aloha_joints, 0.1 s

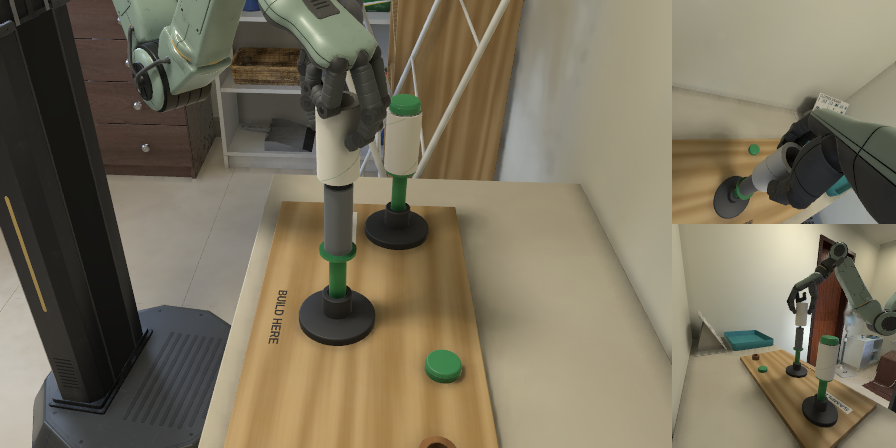R joints 39 24 122 4 -109 -4, 522 -316 1123, 0 0 -100, 84 -54 0, 45, tips 20 24 148, 30 88 150, 8 88 149, -13 51 67. Torso joints 734. Camera 638 -983 1448, -14 81 -57, 98 18 0
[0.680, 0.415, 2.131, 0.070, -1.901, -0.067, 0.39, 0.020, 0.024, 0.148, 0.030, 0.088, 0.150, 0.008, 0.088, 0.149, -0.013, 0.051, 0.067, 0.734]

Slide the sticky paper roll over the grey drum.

[0.669, 0.397, 2.139, 0.047, -1.879, -0.077, 0.27, 0.019, 0.031, 0.147, 0.030, 0.083, 0.150, 0.008, 0.085, 0.149, -0.013, 0.052, 0.067, 0.734]
